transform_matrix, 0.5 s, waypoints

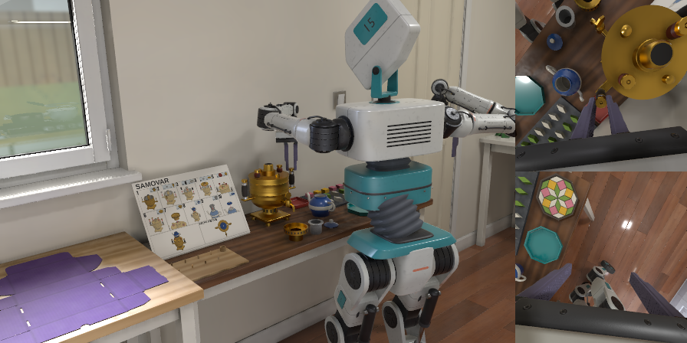R 220 -360 299, 0 0 -100, -85 -53 0, 128. L 586 113 213, 0 0 -100, 37 93 0, 23. Base. Camera -1276 957 730, 91 -33 -25, -35 -93 -4
right matrix: 0.529 -0.849 0.002 0.220 -0.849 -0.529 0.003 -0.360 -0.001 -0.004 -1.000 0.299; gripper: 0.128
left matrix: -0.928 0.373 0.002 0.586 0.373 0.928 -0.002 0.113 -0.003 -0.001 -1.000 0.213; gripper: 0.023
base: 0.000 0.000 0.000

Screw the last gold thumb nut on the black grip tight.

right matrix: 0.529 -0.848 0.002 0.220 -0.848 -0.529 0.003 -0.360 -0.001 -0.004 -1.000 0.298
left matrix: -0.154 0.988 -0.001 0.586 0.988 0.154 -0.003 0.113 -0.003 -0.002 -1.000 0.213; gripper: 0.000
